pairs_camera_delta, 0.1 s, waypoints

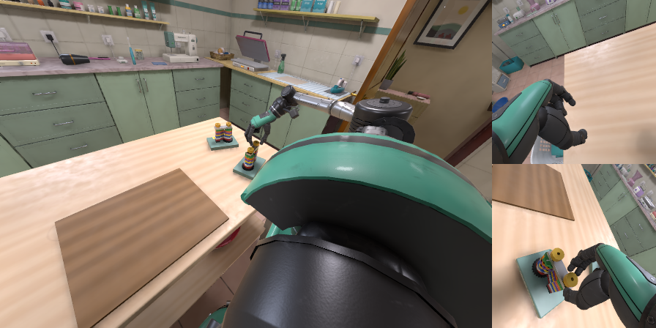R 46 -95 709, -12 77 63, -98 1 -19, 29, tips 14 25 124, 24 69 126, 6 69 125, -10 40 62, -22 40 56. L -607 243 56, 1 61 79, 87 39 -31, 31, tips 15 -15 124, 15 -79 125, 6 -44 74, -10 -40 66, -21 -39 60. Base. Head -61 36. Camera 1295, 12 -77 -63

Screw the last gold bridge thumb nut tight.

R: position x=+0 y=+0 z=+1 rotation rx=+3.3 ry=-21.4 rz=-17.7 thumb thumb_x=+1 thumb_y=-1 thumb_z=+0 index index_x=+0 index_y=+0 index_z=+0 middle middle_x=+0 middle_y=+0 middle_z=+0 ring ring_x=+0 ring_y=+0 ring_z=+2 little little_x=+0 little_y=+0 little_z=+2 | L: position x=-1 y=+0 z=+1 grip=+1 index index_x=+0 index_y=+0 index_z=+1 middle middle_x=+0 middle_y=+0 middle_z=+0 ring ring_x=+0 ring_y=+0 ring_z=+0 little little_x=+0 little_y=+0 little_z=+0 | base forward=+0 left=+0 turn_left=+0.0 | head pan=+0.2 tilt=+0.0
